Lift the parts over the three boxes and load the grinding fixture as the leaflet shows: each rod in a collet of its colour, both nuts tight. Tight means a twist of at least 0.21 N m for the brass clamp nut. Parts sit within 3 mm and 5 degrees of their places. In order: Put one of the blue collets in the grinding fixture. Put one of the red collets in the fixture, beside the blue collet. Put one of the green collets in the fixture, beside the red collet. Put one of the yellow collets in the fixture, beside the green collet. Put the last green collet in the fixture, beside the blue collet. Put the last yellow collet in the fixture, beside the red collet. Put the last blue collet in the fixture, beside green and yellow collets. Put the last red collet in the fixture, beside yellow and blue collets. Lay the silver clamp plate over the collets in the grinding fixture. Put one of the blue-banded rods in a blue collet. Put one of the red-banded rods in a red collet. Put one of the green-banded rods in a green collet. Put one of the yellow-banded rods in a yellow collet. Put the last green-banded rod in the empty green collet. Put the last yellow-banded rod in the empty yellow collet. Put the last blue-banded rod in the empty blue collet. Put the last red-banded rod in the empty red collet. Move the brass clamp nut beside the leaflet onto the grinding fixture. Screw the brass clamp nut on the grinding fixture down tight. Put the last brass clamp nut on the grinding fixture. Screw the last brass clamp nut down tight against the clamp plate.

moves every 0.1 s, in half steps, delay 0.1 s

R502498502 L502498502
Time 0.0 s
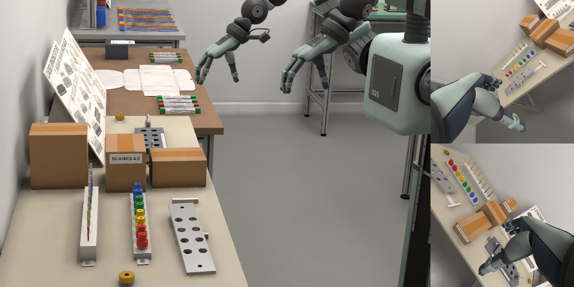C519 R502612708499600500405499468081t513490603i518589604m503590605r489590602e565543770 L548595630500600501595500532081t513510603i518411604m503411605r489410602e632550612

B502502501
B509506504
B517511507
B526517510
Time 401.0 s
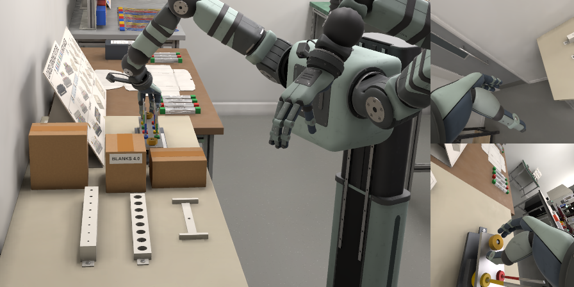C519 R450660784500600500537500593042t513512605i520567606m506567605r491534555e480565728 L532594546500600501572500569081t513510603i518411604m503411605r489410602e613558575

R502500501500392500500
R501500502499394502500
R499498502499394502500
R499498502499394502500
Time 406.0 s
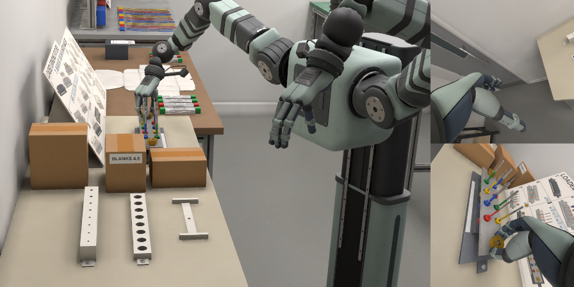C519 R450661784501600499438500422023t512520605i521555606m505555605r491535548e496571772 L532594546500600501572500569081t513510603i518411604m503411605r489410602e613558575

R502498501502586499500
R501498502502564499500t504516496m500494498
R501498502502554499500e488478458
R502498501501554502500e474486445
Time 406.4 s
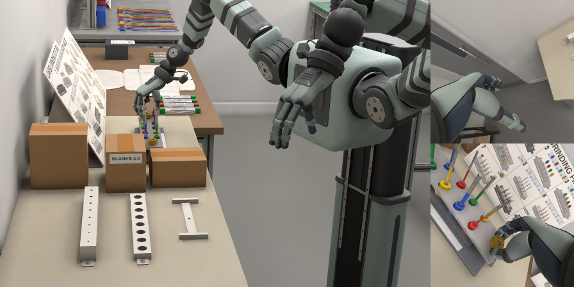C519 R450660784500600500403500476023t511520605i521555606m505556605r491536547e496560762 L532594546500600501572500569081t513510603i518411604m503411605r489410602e613558575

R502498501500554500500
R502498501502554499500
R502498501502554499500t506515496i497492497m500493497
R502498501500554500500
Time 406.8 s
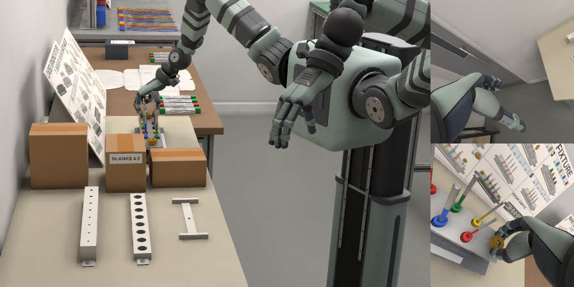C519 R450660784500600500401500515023t510520604i521555606m505557605r491536547e492557751 L532594546500600501572500569081t513510603i518411604m503411605r489410602e613558575

R502500501500554500500
R503500503502554499500
R503498503502556499500
R505498503500554500500
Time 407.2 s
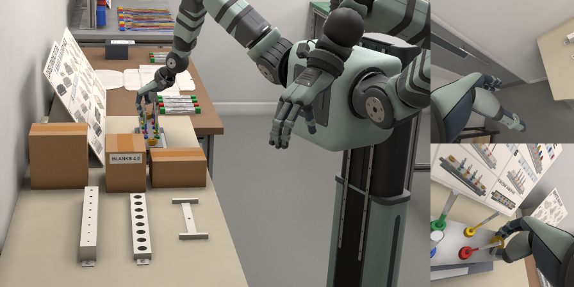C519 R449660784500600500414500551022t511521604i520555605m505557605r491536547e489555740 L532594546500600501572500569081t513510603i518411604m503411605r489410602e613558575

R505500503500534500500t507515496
hold
hold
Rt509515496
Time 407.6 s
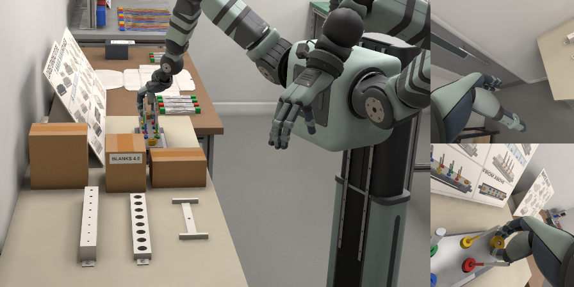C519 R449660784500600500430500571022t510521604i520555605m505557605r491536547e487555733 L532594546500600501572500569081t513510603i518411604m503411605r489410602e613558575

Rt507511498i499494499m500494498
Rt502504499i499498499m500498499
Rt499500500i499500500m500501500
Rt500499500i499500500
Rt500499500i499500500m500501500
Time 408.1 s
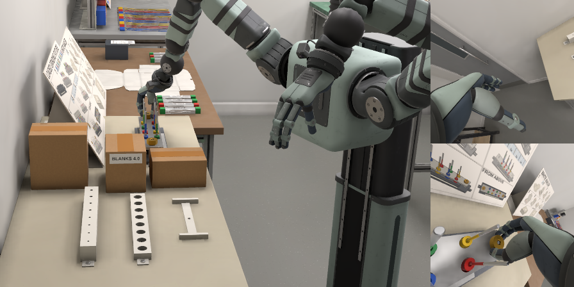C519 R449660784500600500430500571024t510520604i521556605m506558605r491536547e487555733 L532594546500600501572500569081t513510603i518411604m503411605r489410602e613558575

Rt500499500m500501500
Rt500497500i500502499m500503500
Rt501494500i500507499m500507500r500499502
Rt502493500i500510499m500508500r500499504
R500498500i500508500m500505500r500499504
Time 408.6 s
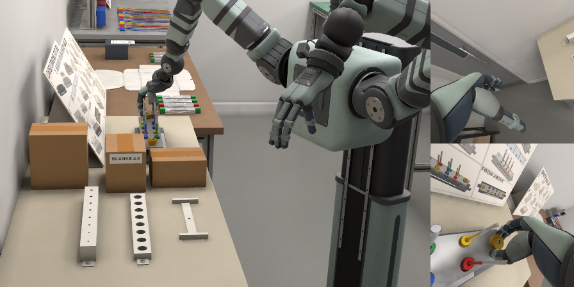C519 R450660785500600500430500571029t510518604i520559605m505560605r491536547e487555733 L532594546500600501572500569081t513510603i518411604m503411605r489410602e613558575

Ri500503500r500499505
Rt501499500r500499504
Rr500499504
Rr500500502
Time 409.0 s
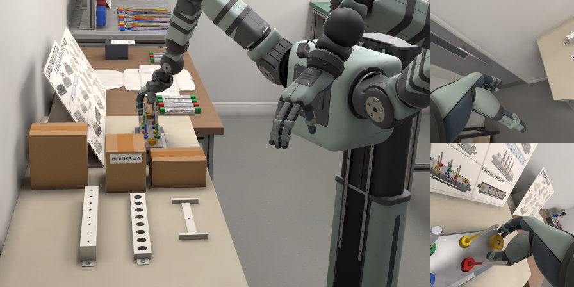C519 R450660785500600500430500571042t512512604i520567605m505566605r492534552e487555733 L532594546500600501572500569081t513510603i518411604m503411605r489410602e613558575

R502498501500494500500
R502498499498460501500
R502500499498422501500
R503500503498404501500
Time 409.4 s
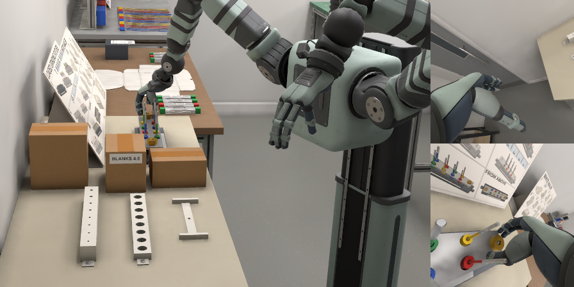C519 R449660784500600500422500563042t512512604i520567605m505566605r492534555e488555737 L532594546500600501572500569081t513510603i518411604m503411605r489410602e613558575

R503500503498400501500
R502498501499400502500
R502498499499406502500
R501498498500440500500
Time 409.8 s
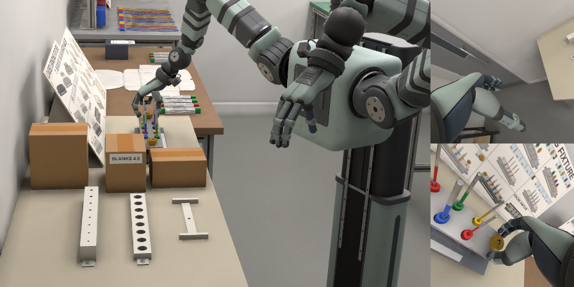C519 R450660785501600500400501505042t512512604i520567605m505566605r492534555e492559755 L533594546500600501572500569081t513510603i518411604m503411605r489410602e613558575

R502500499500476500500
hold
hold
Rt500502500i500499500m500498500
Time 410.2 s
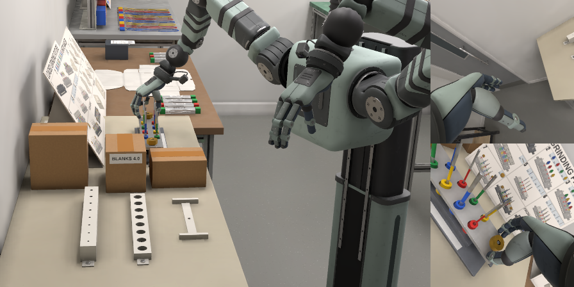C519 R449661784500600500405500469042t512512604i520567605m505566605r492534555e493562761 L532594546500600501572500569081t513510603i518411604m503411605r489410602e613558575

Rt500505500i500496500m500495500
R502498499t500505500
Rt500505500i500496500m500495500
Rt500504500i500496500m500495500
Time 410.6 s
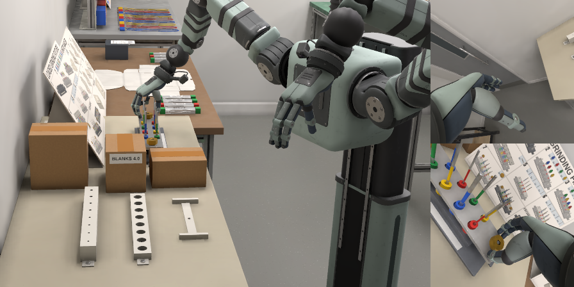C519 R450660784500600500405500469035t513515604i520564605m505562605r492534555e493562761 L532594546500600501572500569081t513510603i518411604m503411605r489410602e613558575

Rt500504500i500496500m500495500
Rt500504500i500496500m500495500
Rt500499500i500496500m500495500
Rt500499500m500500499
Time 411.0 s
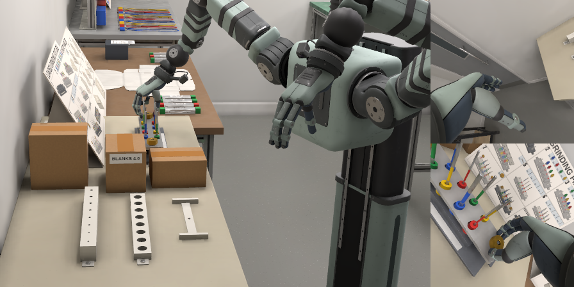C519 R450660784500600500405500470028t513518605i520560605m505558605r492534555e493562760 L532594546500600501572500569081t513510603i518411604m503411605r489410602e613558575

Ri500496501
Rm500501500
Ri500495500
Rt500505499i500499499m500499500
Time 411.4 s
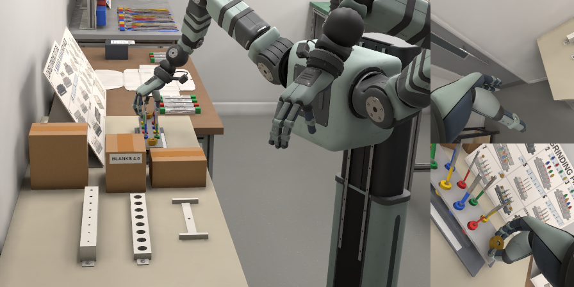C519 R449660784500600500405500469027t512517605i520556606m506558605r492534555e493562760 L532594546500600501572500569081t513510603i518411604m503411605r489410602e613558575

Rt501510498i499497498m500496498r500500498
Rt501506499i499498499m500498499
Rt501506499i499496499m500497499r500500497
Rt500507499
Rt500508499i500495499m500496499r500500498
Rr500500498
Rr500500498
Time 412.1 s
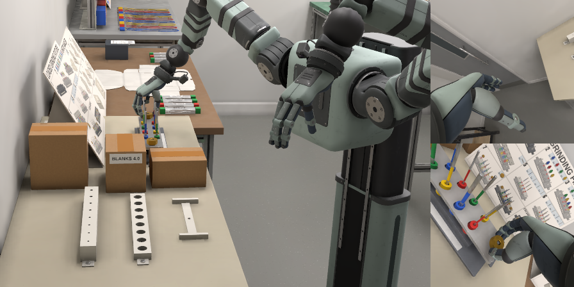C519 R450660784500600500405500470024t512519604i520556605m506557605r492534551e493562760 L532594546500600501572500569081t513510603i518411604m503411605r489410602e613558575

Rr500500498
Rt501510498i499494499m499495499r500501498
Rt502517495i498491497m499492497
Rt502522493i498489496m499490496
Rr500501499
Rt503524492i498488496m500489496
Rt504526491i498486496m500487495r500501499
R502496499500504500500t504529489i498485495m500486494r500501499
R502496499500514500500t504530488i498484495
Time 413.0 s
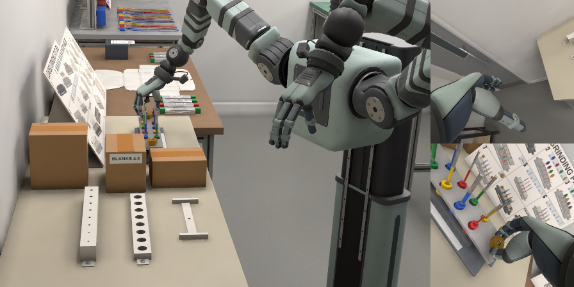C519 R450660784500600500405500469022t512521604i520555605m505556605r491536548e493562760 L532594546500600501572500569081t513510603i518411604m503411605r489410602e613558575

R502498499500526500500
R502498499500532500500t505530488m499485494
R502498501501534502500
R502498501501534502500t509531488i496486495
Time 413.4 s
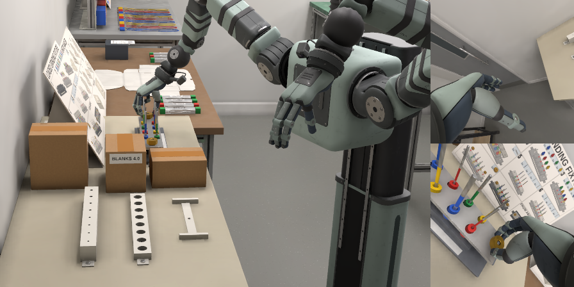C519 R450660784500600499402500482021t509521604i522554605m506556605r491536547e493560757 L532594546500600501572500569081t513510603i518411604m503411605r489410602e613558575

R501498502502534499500
R501498504502534499500
R502498506500534500500
R502498508500534500500
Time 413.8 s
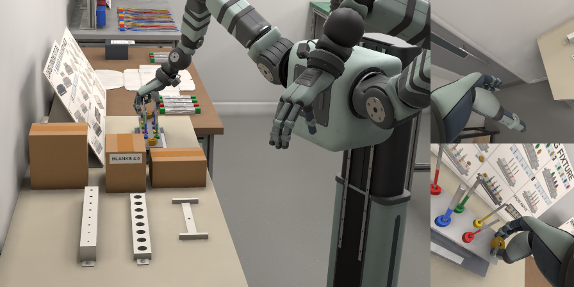C519 R449660783500600500400500509021t509521604i520552605m505557605r491536547e492557752 L533594546500600501572500569081t513510603i518411604m503411605r489410602e613558575

R502498508502534499500t511531487i498488495m499483492
R504498507502534499500
R504498507502536499500
R504498507502536499500
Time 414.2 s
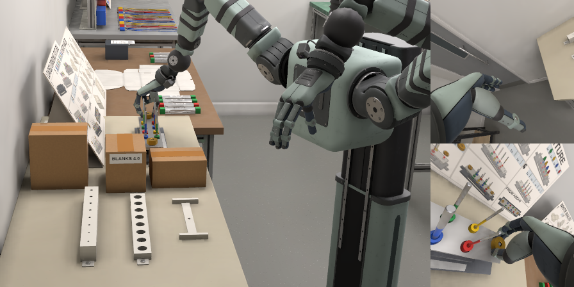C519 R449660783499600500405500532020t508521604i521551605m506557605r491536547e491555746 L532594546500600501572500569081t513510603i518411604m503411605r489410602e613558575

R504498505499534498500t513530488
R504498505500536500500
R505498509502536499500
R509498510501536498500t500523490m499481491
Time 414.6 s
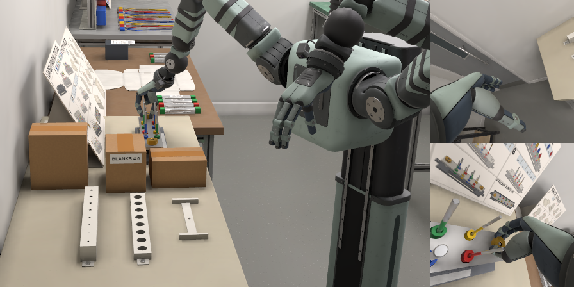C519 R449660783499600499416500554014t519526603i520549604m505557605r491536547e489555739 L532594546500600501572500569081t513510603i518411604m503411605r489410602e613558575

R513498509501534498500t493514494i498491497m499484494
R516498506501522498500i498491497
Rm500486494
Rt494511494i498490496m500484493
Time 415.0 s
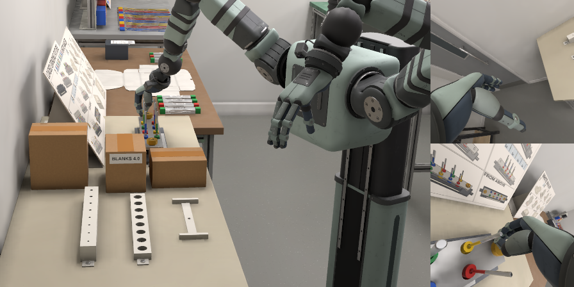C519 R447660784499600500429499570000t522542598i519546603m504552605r491536547e487555733 L532594546500600500572500569081t513510603i518411604m503411605r489410602e613558575

Rt494512494i498489496
Rt496511495
Rt494502499i500496498m499491495r500499501
Rt491483505i502509501m500505499r500498505
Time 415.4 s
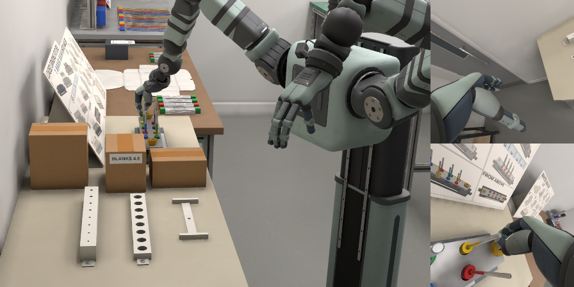C519 R447660784499600500429499571000t522543598i517547604m506551605r491536547e487555733 L532594546500600500572500569081t513510603i518411604m503411605r489410602e613558575

Rt490470506i502518501m499515500r500499506
Rt489466506i502518501m499516500r500499505
Rt487461506m499512501r500499504
Rt485461503m499504500
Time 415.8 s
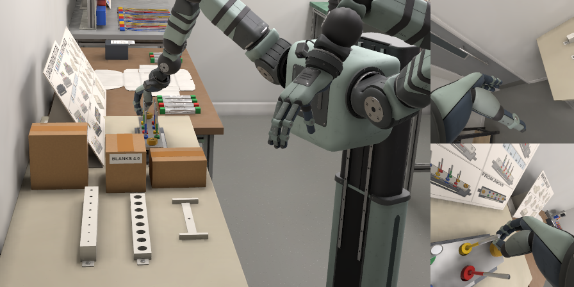C519 R447659784498600501429498571013t523536599i520562605m506563605r492535553e487555733 L532594546500600501572500569081t513510603i518411604m503411605r489410602e613558575

R509504504t488477498
Rt499500500r500500501
Rt503510501
R501498498500494500500t504512501
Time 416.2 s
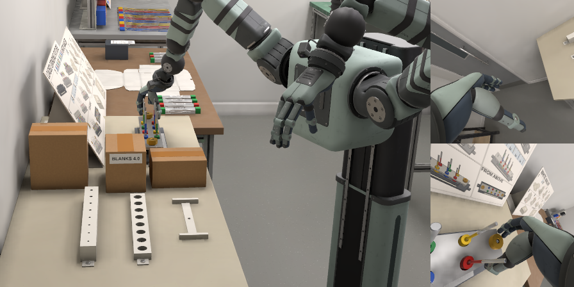C519 R450660785500600500430500571054t508500603i520566605m505567605r492534555e487555733 L533594546500600500573500569081t513510603i518411604m503411605r489410602e613558575

R504498499498460501500
R504498501498422501500t501503500
R504498505498404501500
R501500504498400501500
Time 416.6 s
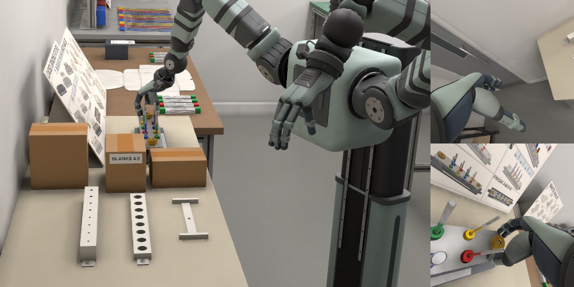C519 R450660784500600500413500549042t512512604i520566605m505567605r492534556e489555741 L532594546500600501572500569081t513510603i518411604m503411605r489410602e613558575

R500500500499400502500
R499498498499406502500
R502498499498440501500
R504498501500476500500
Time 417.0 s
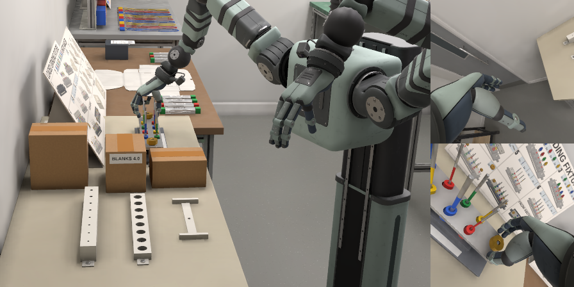C519 R449660784500600500402500480042t512512604i520566605m505567605r492534556e493560758 L532594546500600501572500569081t513510603i518411604m503411605r489410602e613558575

R504498499
hold
Rt500501500i500498500m501499500
Rt500505500i500495500m501496500
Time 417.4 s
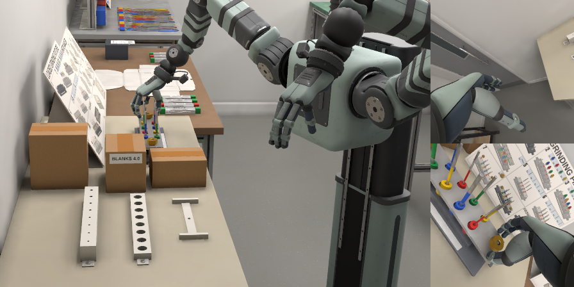C519 R450660784500600500405500469042t512512604i520566605m505567605r492534556e493562760 L532594546500600501572500569081t513510603i518411604m503411605r489410602e613558575

hold
Ri500495500m500496500
Rt500504500i500496500m500496500
Ri500496500m500496500
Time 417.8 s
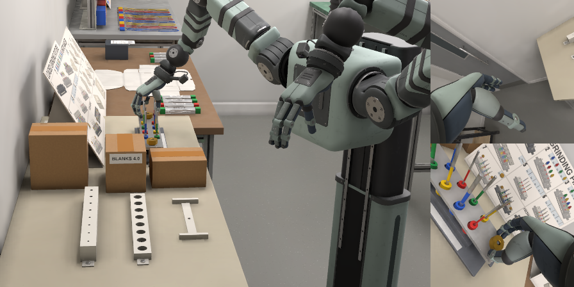C519 R450660784500600500405500470033t512516604i520561605m506563605r492534556e493562760 L532594546500600501572500569081t513510603i518411604m503411605r489410602e613558575

Rt500503500i500496500m500496500
Rt500504500i500496500m500496500
Ri500496500m500496500
Rt500499500i499500500m500498500
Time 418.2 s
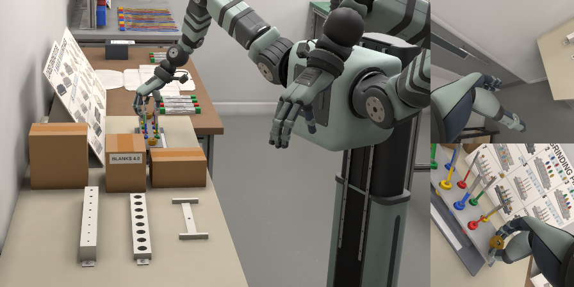C519 R450660784500600500405500470026t513519604i520557605m506558605r492534556e493562760 L532594546500600501572500569081t513510603i518411604m503411605r489410602e613558575

Rt500504499i499499499
Rt501509498i499497499m499497499r500500498
Rt501512498i500495499m499496499
Rt501511498m500496498r500500497
Rt501511498i499494499m500495498
Rr500500498
Rr500500498
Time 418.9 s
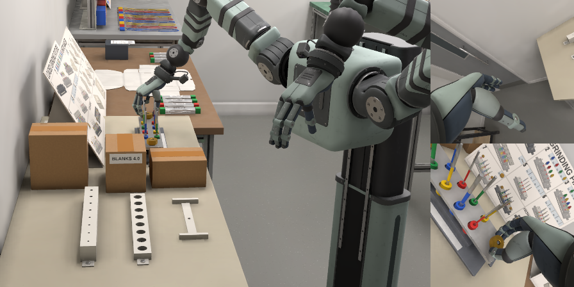C519 R450660784500600500405500470023t513520604i520556605m505557605r492534552e493562760 L532594546500600501572500569081t513510603i518411604m503411605r489410602e613558575

Rr500500498
hold
Rr500500498
hold
hold
R501500502r500501498
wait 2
Rt501515496i499493498m500494498r500501499
Rt502524492i499488496m500490496r500501500
R501498504t503530489i498485495m500487495
Rt503530488
